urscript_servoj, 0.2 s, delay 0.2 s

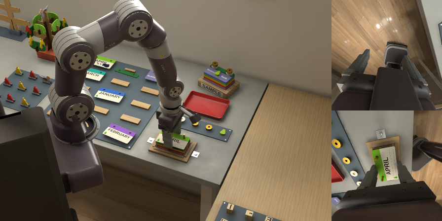R joints 86 12 50 103 1 14 -132, 82 -483 46, 1 -1 -100, -71 71 -1, 55. L joints 7 35 10 105 0 30 -7, 451 236 100, 0 0 -100, 0 -100 0, 94. Torso joints 727. Base. Camera -987 -96 1235, 69 -24 -69, -35 -94 -3
servoj([1.5023, 0.2095, 0.8805, 1.7955, 0.0226, 0.2469, -2.3112]) # right
rq_move(106) # right
servoj([0.1212, 0.6125, 0.1788, 1.8304, -0.0011, 0.5208, -0.1204]) # left
rq_move(0) # left
set_torso([0.727])
set_base([0.000, 0.000, 0.0000])

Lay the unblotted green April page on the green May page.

servoj([1.5027, 0.2252, 0.8857, 1.7853, 0.0206, 0.2372, -2.3098]) # right
rq_move(70) # right
set_base([0.000, 0.000, 0.0001])
